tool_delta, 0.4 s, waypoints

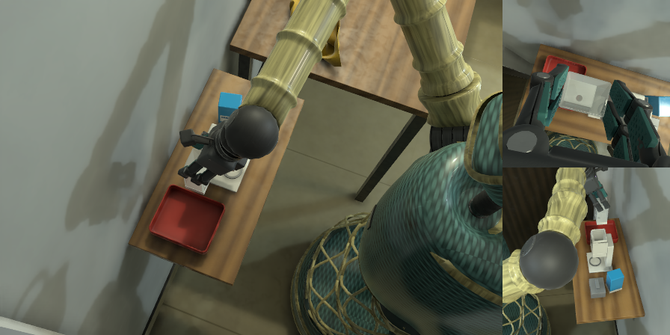R -56 930 403, -41 90 16, 36 0 93, 55. Camera 1193, 5 92 39, 100 -5 0

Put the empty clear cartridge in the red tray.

R467458586501500500485
